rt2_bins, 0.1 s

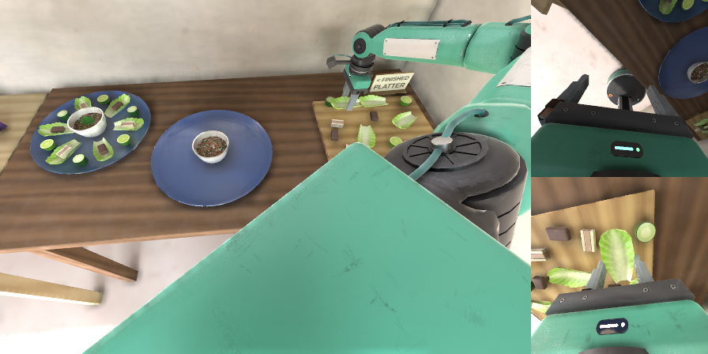R 433 -699 74, 0 0 -100, 83 -56 0, 49. L 609 202 351, 0 0 -100, 0 -100 0, 110. Head -40 58. Camera 107 -46 643, 40 -34 -85, -64 -77 0

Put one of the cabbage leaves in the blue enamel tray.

0 131 132 130 128 128 125 144 128 128 128 128 128 128 0 128 128
